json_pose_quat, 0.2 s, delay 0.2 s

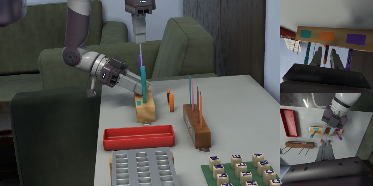R 447 -39 210, 0 0 -100, -7 100 0, 3. L 447 -40 69, 78 -46 -43, 51 86 0, 30. Base. Camera 165 -1286 466, 20 93 -31, 97 -23 -6
{"right": {"position": [0.447, -0.039, 0.210], "rotation": [0.001, -0.034, 0.999, 0.000], "gripper": 0.003}, "left": {"position": [0.447, -0.040, 0.069], "rotation": [0.516, 0.221, 0.816, -0.141], "gripper": 0.030}, "base": [0.000, 0.000, 0.000]}

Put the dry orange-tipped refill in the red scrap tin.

{"right": {"position": [0.447, -0.039, 0.227], "rotation": [-0.002, -0.034, 0.999, -0.001], "gripper": 0.000}, "left": {"position": [0.415, -0.020, 0.085]}}
